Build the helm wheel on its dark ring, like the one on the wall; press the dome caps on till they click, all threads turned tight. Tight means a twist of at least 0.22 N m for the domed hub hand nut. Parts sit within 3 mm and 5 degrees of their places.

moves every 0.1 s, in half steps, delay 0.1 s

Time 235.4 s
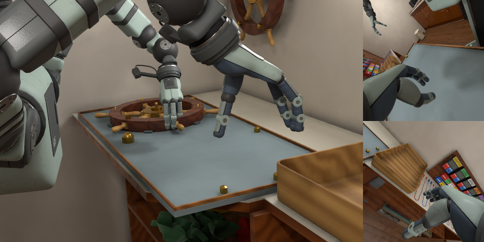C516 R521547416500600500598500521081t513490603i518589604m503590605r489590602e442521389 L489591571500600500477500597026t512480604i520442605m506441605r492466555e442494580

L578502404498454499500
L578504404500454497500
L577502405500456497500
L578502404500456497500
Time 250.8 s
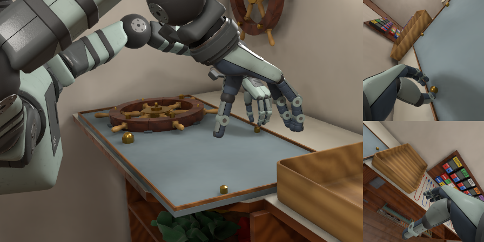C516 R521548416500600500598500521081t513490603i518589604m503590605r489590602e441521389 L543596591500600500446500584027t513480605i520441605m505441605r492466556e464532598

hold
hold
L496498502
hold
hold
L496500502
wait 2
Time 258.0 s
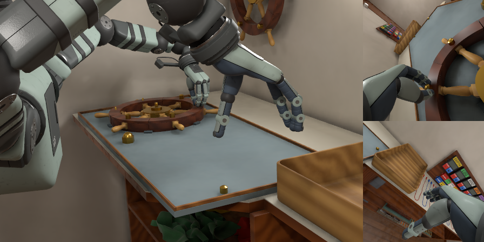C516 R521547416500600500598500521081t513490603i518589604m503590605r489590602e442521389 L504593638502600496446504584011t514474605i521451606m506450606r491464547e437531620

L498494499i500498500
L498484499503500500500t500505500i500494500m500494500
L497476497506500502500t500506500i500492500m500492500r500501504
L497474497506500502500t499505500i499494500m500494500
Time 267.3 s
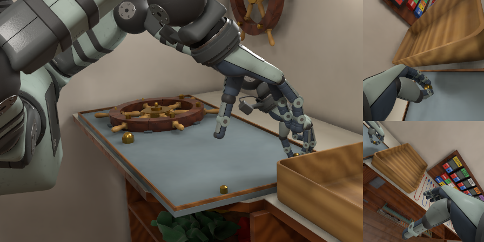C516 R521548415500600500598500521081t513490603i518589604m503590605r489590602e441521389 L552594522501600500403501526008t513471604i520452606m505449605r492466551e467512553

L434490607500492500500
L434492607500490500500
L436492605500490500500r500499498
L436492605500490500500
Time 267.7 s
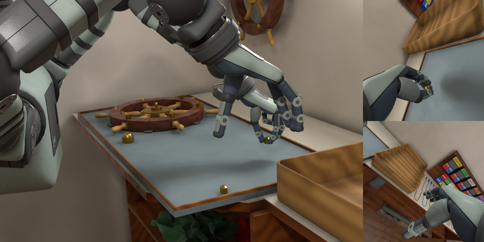C516 R521548416500600500598500521081t513490603i518589604m503590605r489590602e441521389 L539592543502600500402502519008t513471604i520452606m505449605r492466549e457502568

L434492607502490501500
L434492607500490500500e445480569
L434492607500490500500r500499499e441486571
L434494604500490500500
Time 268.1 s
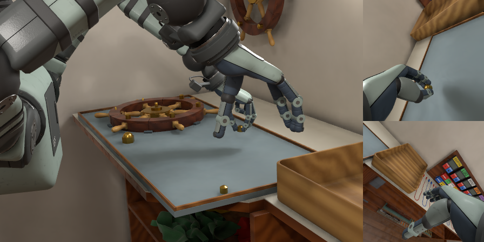C516 R521548415500600500598500521081t513490603i518589604m503590605r489590602e442521389 L525590565502600500401502512008t513471604i520452606m505449605r492465548e444497582

L433494605500490500500
L434492607501490498500
L434492607501490498500
L436492605500492500500
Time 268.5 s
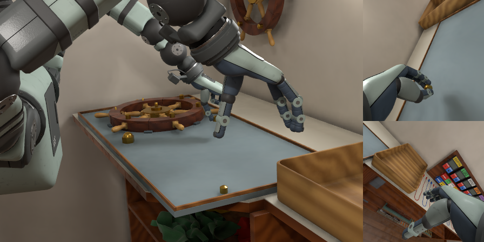C516 R521548416500600500598500521081t513490603i518589604m503590605r489590602e442521389 L512589587503600500400503505008t513471604i520452606m505449605r492464547e429496595

L434492604500492500500
L436494605502490501500e452492507
L434494604502490501500e483476473
L436490605500490500500e499478467
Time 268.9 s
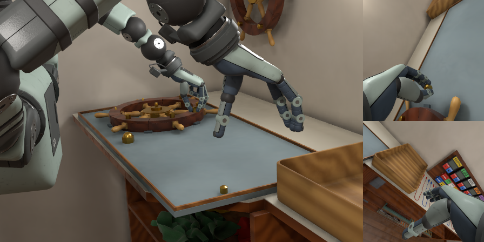C516 R520547416500600500598500521081t513490603i518589604m503590605r489590602e442521389 L498588609503600500400503499008t513471604i520452606m505449605r492464547e419495597

L434490604500490500500e499490486
L433494605500490500500e503500500
L433496605500490500500e516506503
L434496604500490500500e529514509
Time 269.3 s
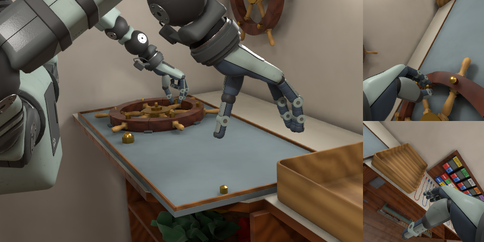C516 R521548416500600500598500521081t513490603i518589604m503590605r489590602e442521389 L485587630503600500400503492008t513471604i520452606m505449605r492464547e419494596

L436494605500490500500e533522520
L436492605500490500500e533530533
L434494604498490499500e527540543
L434494601500490497500e515548551
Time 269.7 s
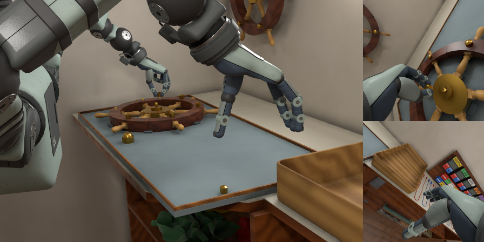C516 R521547416500600500598500521081t513490603i518589604m503590605r489590602e442521389 L471585652503600500401503484008t513471604i520452606m505449605r492464547e425500602

L439502592501492498500e491548555
L450512578500492500500
L469520550t502490497m499506497
L485524521
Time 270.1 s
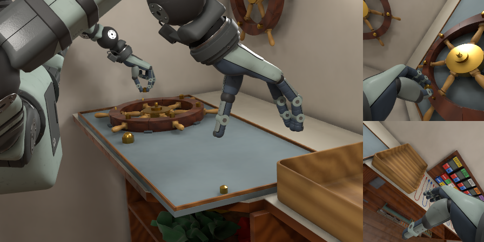C516 R521547416500600500598500521081t513490603i518589604m503590605r489590602e442521389 L460587671503600500402503478008t513471604i520452606m505449605r492464547e422509612

L496516505
hold
hold
hold
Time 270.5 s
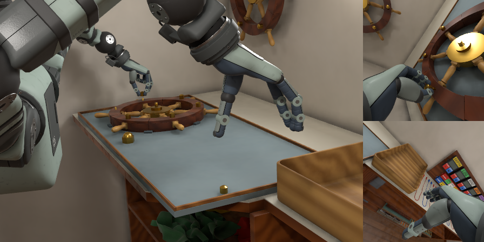C516 R521547416500600500598500521081t513490603i518589604m503590605r489590602e442521389 L459590672503600500402503478008t513471604i520452606m504450605r492464547e422510613

hold
hold
L500498497
hold
L498498496
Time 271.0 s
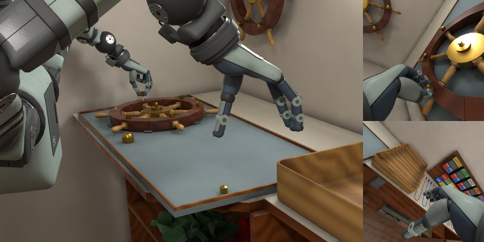C516 R521547416500600500598500521081t513490603i518589604m503590605r489590602e442521389 L459590672503600500402503478008t513471604i520452606m504450605r492464547e422510613

hold
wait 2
L498500499
L497504497498500499500
L497506497t500490497
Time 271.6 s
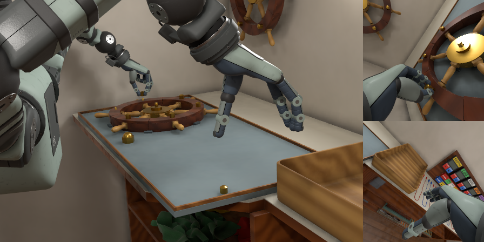C516 R521547416500600500598500521081t513490603i518589604m503590605r489590602e442521389 L459590672503600500402503478008t513471604i520452606m504450605r492464547e422510613

L498508499
L498508499
L498508499
L498506499
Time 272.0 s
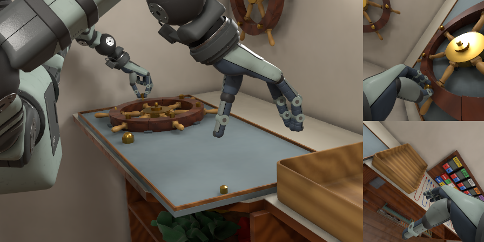C516 R521547416500600500598500521081t513490603i518589604m503590605r489590602e442521389 L459592671504600499402504478008t513471604i520452606m504450605r492464547e422511614

L498508499
hold
L498502499
hold
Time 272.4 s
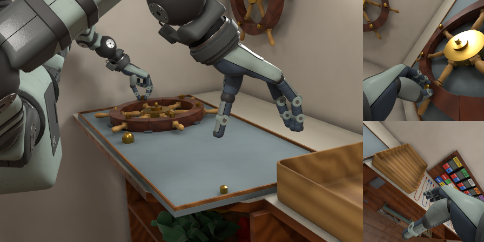C516 R521547416500600500598500521081t513490603i518589604m503590605r489590602e442521389 L459593671504600499402504478008t513471604i520452606m504450605r492464547e422511614

hold
Lt500495499i499503499m500502499
L497502500t501500500i500499500m500501500
L497500500t500501500m500499500
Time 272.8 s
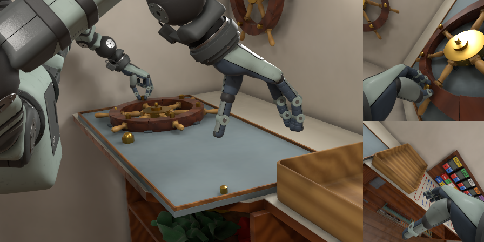C516 R521547416500600500598500521081t513490603i518589604m503590605r489590602e442521389 L459593671504600499402504478009t513472605i520452606m504450605r492464547e422512614

Li500499500
L498496499t500501500i500499500m500499500
L498494499i500499500m500498500
L498486499502500501500t500505500i500495500m500494500
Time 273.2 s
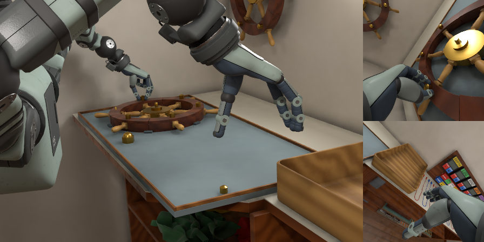C516 R521547416500600500598500521081t513490603i518589604m503590605r489590602e442521389 L459593671504600499402504478012t513473605i520450606m504448605r492464547e422511614

L500476500502498504500t500506500i500492500m500493500r500501504
L500474500501498506500t500505500i500494500
L500478500m501499501r500501504
L500488500r500501504
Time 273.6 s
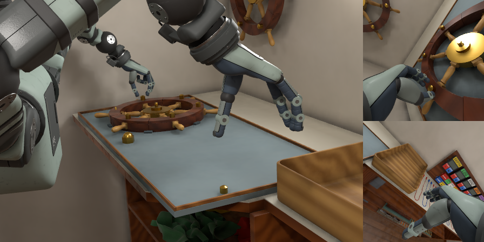C516 R521547416500600500598500521081t513490603i518589604m503590605r489590602e442521389 L459589672501600500403501477024t513479605i520443606m504442605r492465550e423509612

L498494499m501501500r500501504
hold
Lr500500502
L500498500t500497500i499504500m500502500r500500501
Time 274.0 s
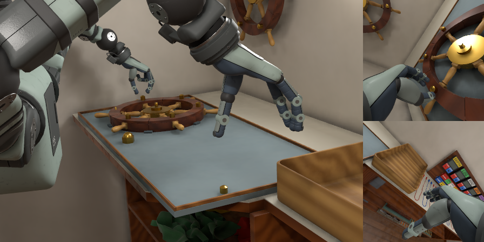C516 R521547416500600500598500521081t513490603i518589604m503590605r489590602e442521389 L459588672501600500403501477024t513479605i520443606m506443605r492466555e423509612

L506496499500502503500t500494500i499507500m500505500
L508496499
Lt500494500i500507500m500505500
L500500500t500495500i500507500m500505500
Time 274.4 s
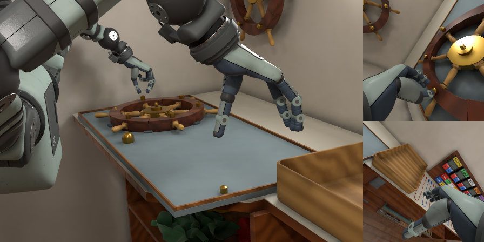C516 R521547416500600500598500521081t513490603i518589604m503590605r489590602e442521389 L461588672499600500402499478012t513473605i520450606m506447605r492466555e424509612

L499502502t500495500i500507499m500505500
L497504500t500495500i500507499m500505500
L498506499t500495500m500505500
L498508499t500494500m500505500
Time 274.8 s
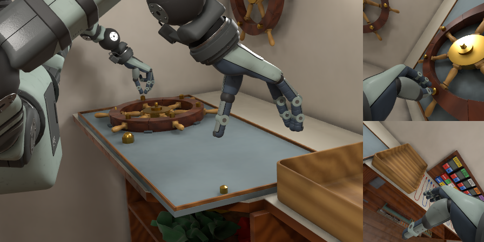C516 R521547416500600500598500521081t513490603i518589604m503590605r489590602e442521389 L461589672500600500402500478000t513468605i520457605m506453605r492466555e424510612

L498512499t500497500m500501500
L498518499t500493498i499503499m500503499
L498524499t501488496i498506498m499505498r500500498
L497530500t502482492i497509496m499509496
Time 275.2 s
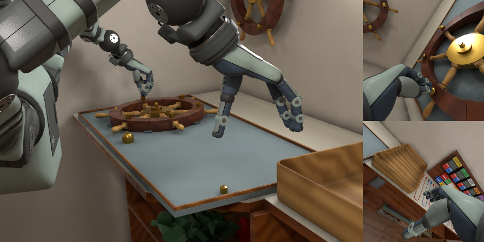C516 R520547415500600500598500521081t513490603i518589604m503590605r489590602e442521389 L460590671500600501402500478000t512464605i520458605m505457605r492466555e424510613

L499532502t502484493i498508497m499507496r500500497
L499536504t503486494i499506497m500505497
Lt503484493i498507497m499507496r500500498
Lt503485493i498506497m499506497r500500498
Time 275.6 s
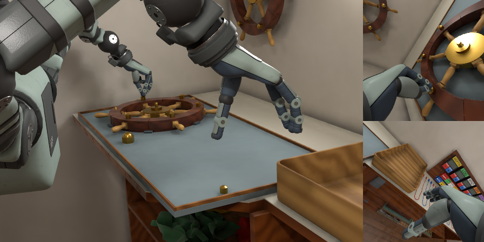C516 R520548415500600501598499521081t513490603i518589604m503590605r489590602e442521389 L460590671500600502402500479000t511463604i520462604m505458604r492466552e424511613

Lt503487494i499504498m499505497r500500498
Lt504485493i499504498m500505497r500500498
L502532504t504486493i499502499r500500498
L503520500t503493496i500497500m500500499r499500500
L507508488497502500500t502508500i502486502m500489501r500500504
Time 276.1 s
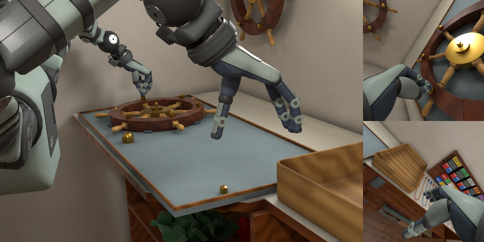C516 R520548415500600501598499521081t513490603i518589604m503590605r489590602e442521389 L460590671500600501402500478000t511463603i519463604m504458604r492466549e425510613

L516498456497508500500t502518501i503479502m500482502r500501505
L525490420498512499500t503519502i502481501m500484502r500500505
L530486389498514499500m501490501
L530490377500516500500t500506500i499495499m501497500
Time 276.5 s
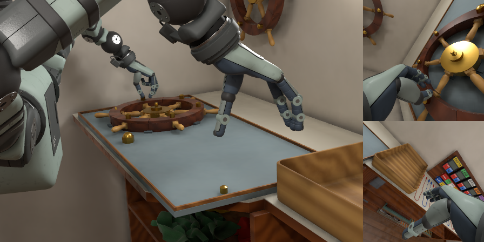C516 R521547416500600500598500521081t513490603i518589604m503590605r489590602e442521389 L465590660499600500401499484024t513479604i522444606m504442606r492466554e430503604

L530498374500518500500t500501500i499498500
L533502376500518500500t500499500
L534502378498518499500
L534500378498518499500i499501500m501501500
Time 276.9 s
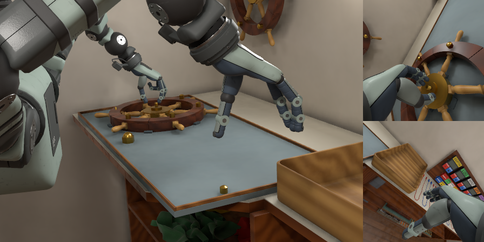C516 R521547416500600500598500521081t513490603i518589604m503590605r489590602e442521389 L472589634500600500400500496029t513481604i521440606m505440606r491466555e438496588

L533500376498518499500t500499500
L531500375499518502500
L533502376499516502500
L534502378500516500500e526496407
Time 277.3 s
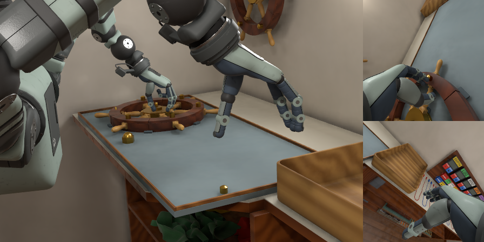C516 R521547416500600500598500521081t513490603i518589604m503590605r489590602e442521389 L479589608499600500400499509027t513481604i520441606m506441606r491466555e443492570

L534502378498518499500e523502404
L532500378498518499500
L533500379498518499500
L533502379500516500500e487500416
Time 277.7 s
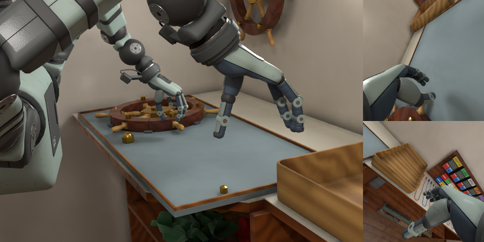C516 R521548415500600500598500521081t513490603i518589604m503590605r489590602e442521389 L487589582500600500402500521027t513480604i520441606m506441606r491466555e446493549

L533502379500516500500e466490441
L533500379498518499500e457484464
L533500379498518499500e461486481
L533500379498516499500e471488491
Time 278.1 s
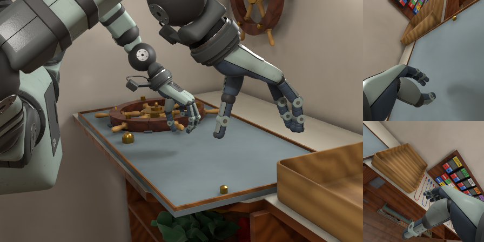C516 R521548415500600500598500521081t513490603i518589604m503590605r489590602e442521389 L495590556500600500406500533027t513480604i520441606m506441606r491466555e438491540

L534500378498518499500e483490502
L533500376500518500500e497496513
L533500376500518500500e512502520
L533500376498518499500e529508522
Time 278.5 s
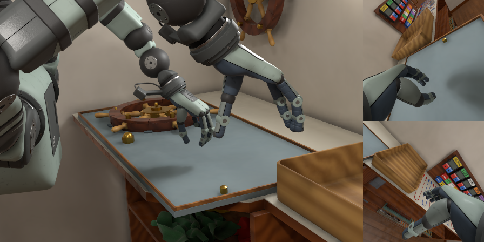C516 R521548415500600500598500521081t513490603i518589604m503590605r489590602e442521389 L502590531500600501411499545027t513480604i520441606m506441606r491466555e437490541

L533500376498518499500e543516520
L532500378498516499500e554526519
L528506388498516499500e561536512
L524516406498514499500e563542503
